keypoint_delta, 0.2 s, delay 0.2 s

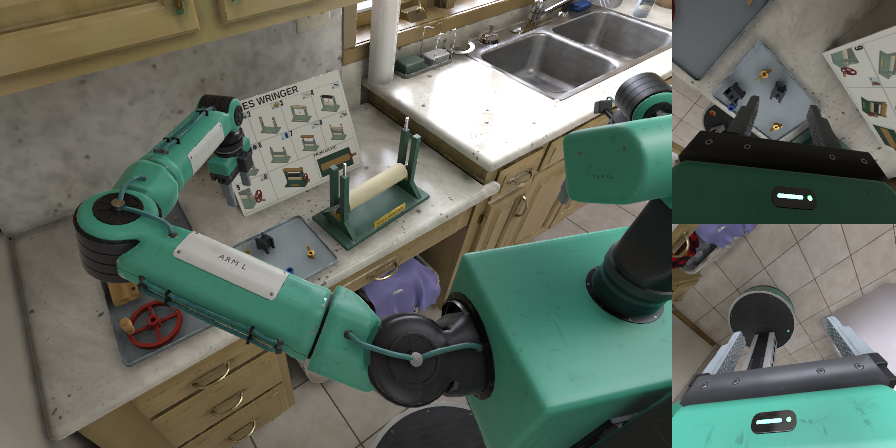R 515 577 624, 0 100 0, 98 0 20, 110. L -232 666 730, 1 100 0, 31 0 95, 64. Base. Camera 856, 0 73 68, 100 0 0

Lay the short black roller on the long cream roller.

R500500500500500500500500500 L411537455521500490478500512 B500500500
